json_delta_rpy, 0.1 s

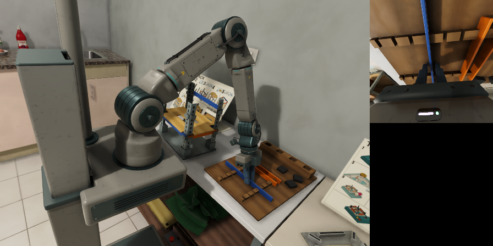R 482 -157 28, 1 -34 -94, 100 3 0, 20. Base. Camera -148 -513 604, 52 71 -47, 83 -54 11

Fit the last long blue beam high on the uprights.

{"arm": {"grip": 0.00}}
